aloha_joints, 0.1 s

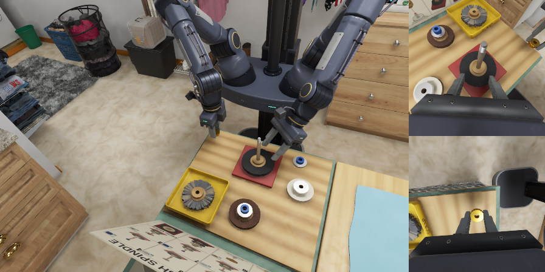R joints -1 40 27 99 -41 61 -41, 458 -81 70, 0 0 -100, -100 0 0, 29. L joints -5 23 -6 117 26 18 107, 487 136 88, 40 -41 -82, -71 -70 0, 56. Torso joints 511. Base. Camera 1016 240 752, -56 -38 -74, -44 89 -12
[-0.085, 0.402, -0.100, 2.034, 0.460, 0.317, 1.867, 0.51, -0.012, 0.698, 0.467, 1.723, -0.719, 1.061, -0.713, 0.26, 0.511, 0.000, 0.000, 0.000]

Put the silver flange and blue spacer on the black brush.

[0.067, 0.344, -0.058, 2.080, 0.496, 0.355, 1.723, 0.58, -0.013, 0.699, 0.467, 1.721, -0.719, 1.062, -0.713, 0.01, 0.511, 0.000, 0.000, 0.000]
